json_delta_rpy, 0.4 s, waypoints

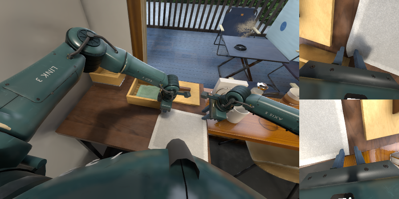R 506 -191 22, 22 22 -95, 98 -2 22, 30. L 513 12 22, 21 3 -98, -98 4 -21, 30. Base. Head 11 49. Camera 106 16 538, 65 13 -75, 20 -98 0

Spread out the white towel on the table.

{"right": {"position": {"x": -7.1, "y": 1.2, "z": 9.6}, "rotation": {"roll": 0.0, "pitch": 0.0, "yaw": -0.5}, "grip": 0.31}, "left": {"position": {"x": -6.8, "y": 0.7, "z": 8.6}, "grip": 0.31}, "base": {"forward": -0.1, "left": -0.1, "turn_left": 0.0}, "head": {"pan": 0.1, "tilt": 0.0}}
